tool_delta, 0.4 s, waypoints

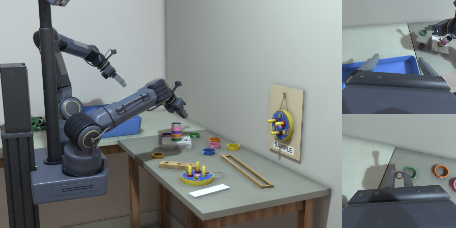R 58 466 2153, 51 70 50, 70 0 -71, 21. L -254 322 2290, 70 71 13, 18 0 -98, 110. Base. Camera 579, 0 21 98, 100 1 0

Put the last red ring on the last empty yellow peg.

R466627433499500501497 L500500500 B500500500
